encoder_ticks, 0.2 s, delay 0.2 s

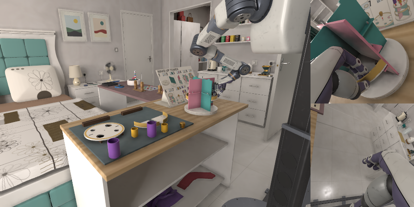R joints 108 96 -67 129 -86 92 -146, 370 -390 542, 0 0 -100, 100 0 0, 96, tips 15 -12 123, 21 106 124, 4 106 125, -13 107 122, -28 104 102. L joints 68 4 -114 88 53 -110 160, 450 63 110, 4 16 -99, -39 -91 -16, 0, tips 15 -38 124, 23 -52 125, 8 -52 125, -10 -43 56, -22 -42 51. Torso joints 859. Base. Camera -580 678 403, 94 -18 -29, -19 -98 -3
3278,3141,1282,3518,1070,3092,382,96,15,-12,123,21,106,124,4,106,125,-13,107,122,-28,104,102,2826,2095,750,3045,2651,802,3869,0,15,-38,124,23,-52,125,8,-52,125,-10,-43,56,-22,-42,51,859,0,0,2048

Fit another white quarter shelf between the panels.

3278,3142,1282,3518,1070,3092,381,96,15,-12,123,21,106,124,4,106,125,-13,107,122,-28,104,102,2819,2092,747,3033,2645,809,3866,0,17,-55,118,22,-44,122,6,-42,119,-10,-43,56,-21,-41,51,859,0,0,2048
